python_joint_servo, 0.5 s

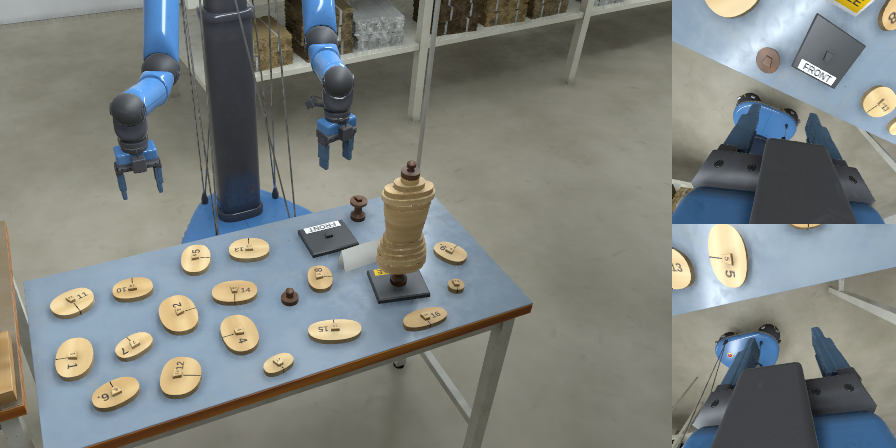R joints 26 24 83 0 -107 -24, 523 -429 166, 0 0 -100, -4 -100 0, 76. L joints -16 32 71 0 -104 31, 600 63 183, 0 0 -100, 25 -97 0, 67. Torso joints 728. Base. Camera 1985 -604 1166, -71 35 -62, 42 91 3
right.servo_j([0.449, 0.411, 1.451, 0.000, -1.867, -0.411])
right.gripper.move(0.076)
left.servo_j([-0.286, 0.567, 1.246, 0.000, -1.816, 0.534])
left.gripper.move(0.067)
torso.move(0.728)
base.move(0.000, 0.000, 0.000)

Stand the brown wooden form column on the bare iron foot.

right.servo_j([0.522, 0.529, 0.948, 0.000, -1.475, -0.373])
right.gripper.move(0.034)
left.servo_j([-0.208, 0.621, 0.966, 0.001, -1.589, 1.311])
left.gripper.move(0.034)
